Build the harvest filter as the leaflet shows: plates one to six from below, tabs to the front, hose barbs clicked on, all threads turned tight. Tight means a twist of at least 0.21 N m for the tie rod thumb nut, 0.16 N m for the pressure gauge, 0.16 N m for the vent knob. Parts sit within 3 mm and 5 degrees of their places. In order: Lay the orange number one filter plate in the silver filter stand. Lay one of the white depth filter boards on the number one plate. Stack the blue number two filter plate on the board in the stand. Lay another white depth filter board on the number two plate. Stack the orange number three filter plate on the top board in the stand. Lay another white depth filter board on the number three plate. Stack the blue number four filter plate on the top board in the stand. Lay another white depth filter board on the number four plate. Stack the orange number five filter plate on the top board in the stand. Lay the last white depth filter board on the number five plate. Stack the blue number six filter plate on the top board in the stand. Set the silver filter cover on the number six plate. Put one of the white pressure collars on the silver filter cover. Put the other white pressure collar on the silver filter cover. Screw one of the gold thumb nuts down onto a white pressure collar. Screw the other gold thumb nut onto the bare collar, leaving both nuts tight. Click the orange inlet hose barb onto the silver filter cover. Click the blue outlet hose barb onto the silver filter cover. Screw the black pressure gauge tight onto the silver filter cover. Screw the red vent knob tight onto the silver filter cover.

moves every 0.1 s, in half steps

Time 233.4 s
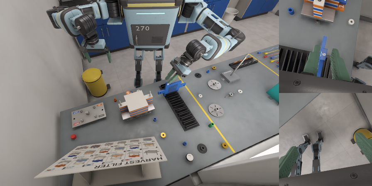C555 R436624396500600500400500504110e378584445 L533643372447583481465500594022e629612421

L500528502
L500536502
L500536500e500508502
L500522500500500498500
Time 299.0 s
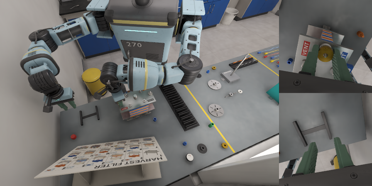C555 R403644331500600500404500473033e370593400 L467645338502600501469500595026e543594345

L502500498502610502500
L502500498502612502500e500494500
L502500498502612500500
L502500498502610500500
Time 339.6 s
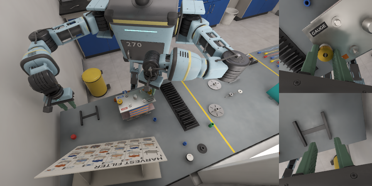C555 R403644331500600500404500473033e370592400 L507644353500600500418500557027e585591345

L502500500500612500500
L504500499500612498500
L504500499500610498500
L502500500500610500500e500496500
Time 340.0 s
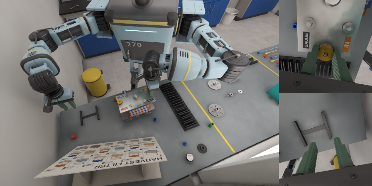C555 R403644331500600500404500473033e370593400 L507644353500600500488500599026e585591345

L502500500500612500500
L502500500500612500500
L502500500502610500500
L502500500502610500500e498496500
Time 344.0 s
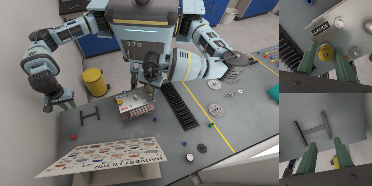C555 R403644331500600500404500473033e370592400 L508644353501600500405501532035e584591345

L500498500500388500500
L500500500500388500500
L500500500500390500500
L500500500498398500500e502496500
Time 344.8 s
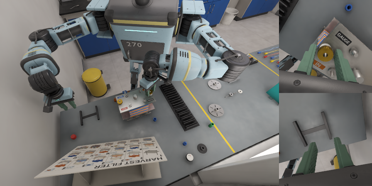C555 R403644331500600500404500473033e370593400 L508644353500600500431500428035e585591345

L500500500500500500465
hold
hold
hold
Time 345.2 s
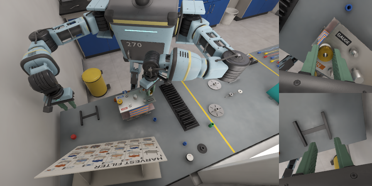C555 R403644331500600500404500473033e370593400 L508644353500600500431500428027e585591345

L500500500500508500500
L500500500500548500500
L500500500500590500500
L500500500500606500500e500498500
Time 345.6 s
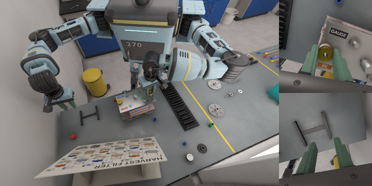C555 R403644331500600500404500473033e370593400 L507644353500600500406500466027e585591345

L500500500500610500500
L502500502502612500500
L502500502502612500500e500498500
L502500502502610500500
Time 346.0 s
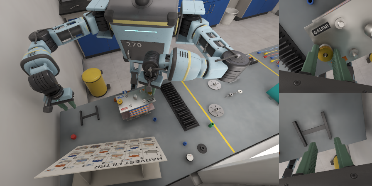C555 R403644331500600500404500473033e370593400 L507644353500600500412500548026e585591345

L502500502502610500500
L502500502502612500500e504498501
L504500499502612500500
L504500499502612500500
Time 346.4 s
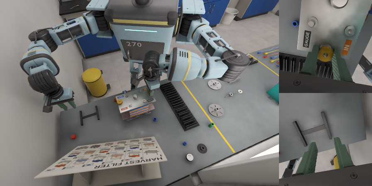C555 R403644331500600500404500473033e370592400 L507644353500600500478500597026e585591345

L504500499500610500500
L504500499500610500500e502496500
L504500499500612500500
L504500499500612500500
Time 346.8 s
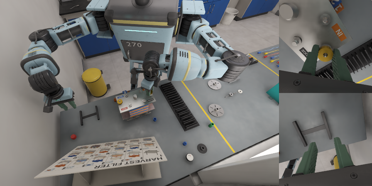C555 R403644331500600500404500473033e370593400 L507644353500600500558500581026e585591345

L504500497500610498500
L504500497500610500500e502496502
L504500497500610500500
L504500497500612500500
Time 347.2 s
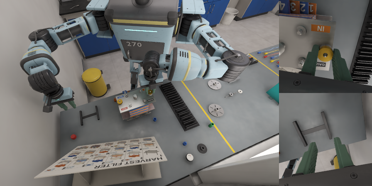C555 R403644331500600500404500473033e370592400 L507644353500600501599500511026e585591345

L502500498500612500500
L502500498500610500500e500496500
L502500498500610500500
L502500498500612500500
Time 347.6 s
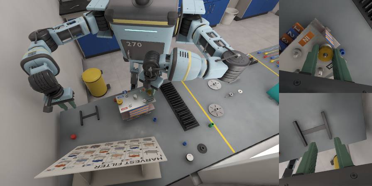C555 R403644331500600500404500473033e370592400 L508644353500600500574500433026e585591345

L502500498500612500500
L500500498500612500500e500496500
L500500498500604500500
L500500498500564500500
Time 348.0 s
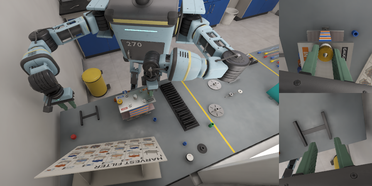C555 R403644331500600500404500473033e370592400 L508644353500600500505500400026e585591345

L500500498500522500500
hold
hold
L500500498500452500510
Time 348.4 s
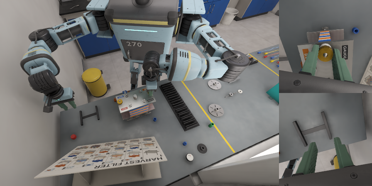C555 R403644331500600500404500473033e370592400 L508644353500600500506500400026e585591345

L500500498500406500509e500498500
L500500500500388500500
L500500500500388500500
L500500500500390500500e500498500
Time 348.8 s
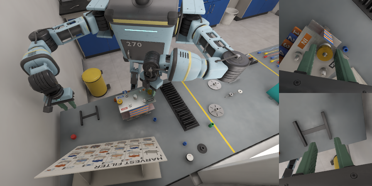C555 R403644331500600500404500473033e370592400 L508644353500600500578500437035e585591345

L500500500500390500500
L500500500500388500500
L500502502500388498500e498498498
L500500500500390498500
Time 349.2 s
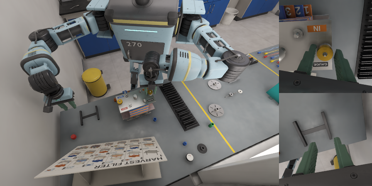C555 R403644331500600500404500473033e370592400 L508644353501600500599499516035e585591345

L500500500500390500500
L500500500500388500500
L500500500500388500500e500496500
L500500500500390500500
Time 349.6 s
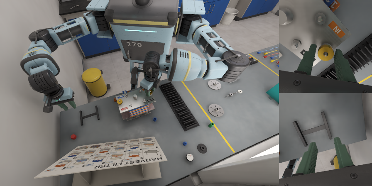C555 R403644331500600500404500473033e370592400 L508644353500600500553500585035e585591345

L500500500500390500500
L500500500500388500500
L500500500500388498500e496496499
L500500500500390498500
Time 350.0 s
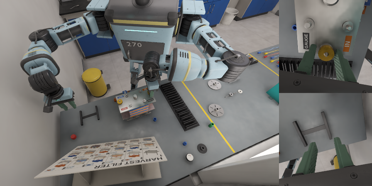C555 R403644331500600500404500473033e370593400 L508644353501600500472500596035e585591345

L500500500500390500500
L500500500500388500500
L500500500500388500500e500496500
L500500500498390500500
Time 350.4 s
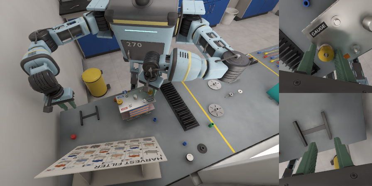C555 R403644331500600500404500473033e370593400 L508644353500600500409500542035e585591345

L500500500500390500500
L500500500500388500500
L500500500500388500500e500496500
L500500500500390500500
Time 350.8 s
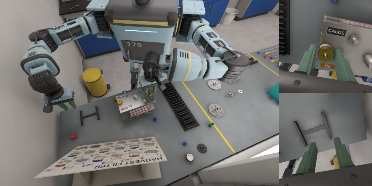C555 R403644331500600500404500473033e370593400 L508644353500600500408500460035e585591345

L500500500500398500500
L500500500500436500500
L500500500500478500500
hold
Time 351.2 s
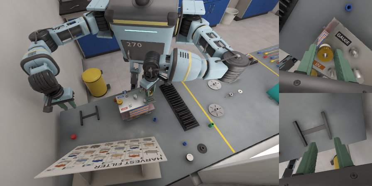C555 R403644331500600500404500473033e370593400 L508644353500600501430501428035e585591345

hold
L500500500500500500465
hold
hold
hold
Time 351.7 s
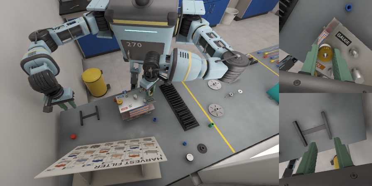C555 R403644331500600500404500473033e370593400 L508644353500600501430501428027e585591345

L500500500500526500500
L500500500500574500500e500494500
L500500500500606500500
L500500502500614500500
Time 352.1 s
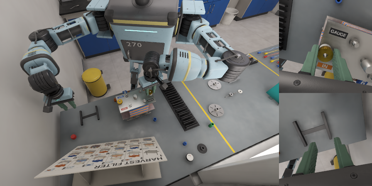C555 R403644331500600500404500473033e370593400 L507644352500600500405500468027e585591345

L500500502500616500500
L502500502500618500500e500496500
L502500502500618500500
L502500502502616500500
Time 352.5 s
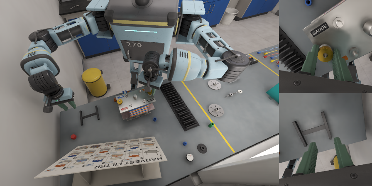C555 R403644331500600500404500473033e370593400 L507644353500600500415500553027e585591345

L502500502502616500500
L504500501500616500500e500496502
L504500501500616500500
L504500499500616498500
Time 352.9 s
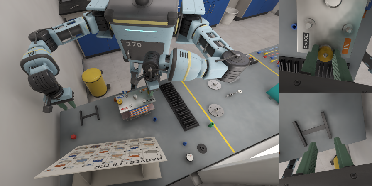C555 R403644331500600500404500473033e370592400 L507644353499600500487500599027e585591345

L504500499500618498500
L504500499500618498500e502494500
L504500497500616500500
L504500497500616500500
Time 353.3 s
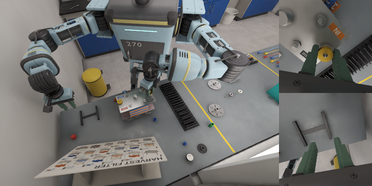C555 R403644331500600500404500473033e370592400 L507644353500600501568500573027e585591345

L504500497500618500500
L504500497498618500500e502494500
L504500497498618500500
L501500496500618500500
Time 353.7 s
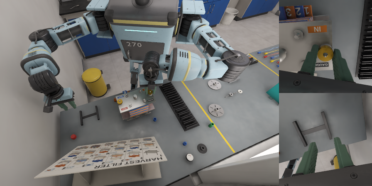C555 R403644331500600500404500473033e370593400 L507644353500600500600500494029e585591345

L502500500500618500500
L502500502500618500500e504496501
L502500500500618500500
L502500498500618500500
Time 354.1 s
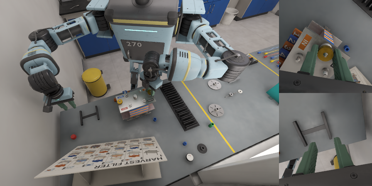C555 R403644331500600500404500473033e370592400 L507644353500600500558500419029e585591345

L502500500500590500500
L502500498500544500500
hold
hold
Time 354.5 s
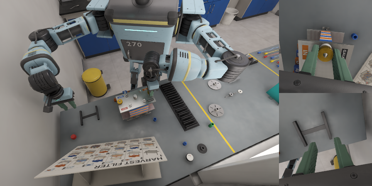C555 R403644331500600500404500473033e370592400 L508644353500600501521501402026e585591345

L500500498500502500515
hold
hold
L500500500
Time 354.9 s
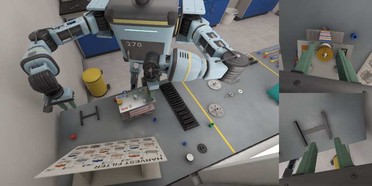C555 R403644330500600500404500473033e370592400 L508645353500600501520501402041e585591345

L500494500
L498468500500498500500
L494446499500490500500e493464497
L478458492500460500500e481468495
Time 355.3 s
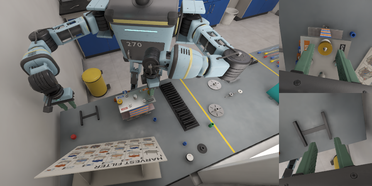C555 R403644330500600500404500473033e370592400 L507638352500600501524500403041e584587345

L461482486500430500500e462484492
L451496484500416500500e452492490
L450504482500414500500e454496492
L452502482498414500500
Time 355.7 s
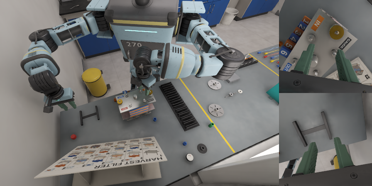C555 R403644331500600500404500473033e370593400 L497636349500600501574500432041e575585343

L452500482498414500500
L452504482500414500500
L452502482500414500500e453494498
L452502482500414500500e453492500
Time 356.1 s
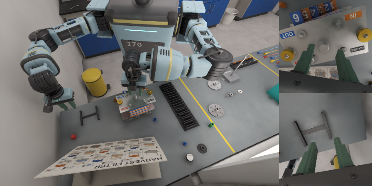C555 R403644331500600500404500473033e370592400 L487637345500600500600500492041e564584343

L450500482498414500500e456494502
L451502484498414502500e454496502
L453502484500414502500
L454502481500416500500
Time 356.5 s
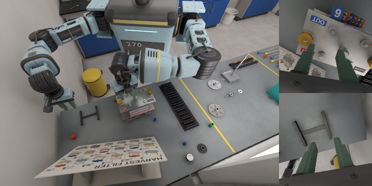C555 R403644331500600500404500473033e370593400 L476637342500600500584500555041e554584343

L455502483498420500500
L463502488500434500500
L472500491500450500500e471494507
L485500494500472500500
